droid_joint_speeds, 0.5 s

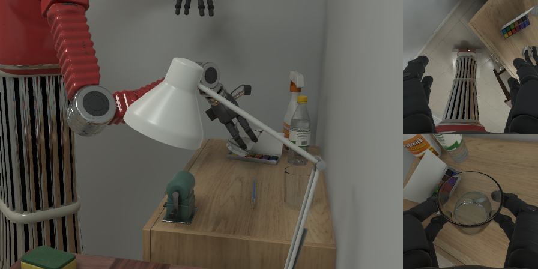R joints -8 32 8 113 28 -66 123, 483 -420 121, 64 -2 -77, -36 -89 -27, 66, tips 18 -42 146, 18 40 147, -18 40 146, -18 -41 146. L joints 104 0 -84 61 -82 102 -28, 544 -54 458, 0 0 -100, 0 -100 0, 126, tips 18 74 147, 18 -74 147, -18 -74 147, -18 74 147. Torso joints 573. Camera -424 -1501 487, 55 79 -25, 82 -57 2

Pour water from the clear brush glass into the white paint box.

[0.52, -0.14, -0.30, -0.35, 0.12, -0.25, 0.01, 0.59, 0.000, 0.000, 0.000, 0.000, 0.000, 0.000, 0.000, 0.000, 0.000, 0.000, 0.000, 0.000, 0.00, 0.00, 0.00, 0.00, 0.00, 0.00, 0.00, 0.00, 0.000, 0.000, 0.000, 0.000, 0.000, 0.000, 0.000, 0.000, 0.000, 0.000, 0.000, 0.000, 0.000]
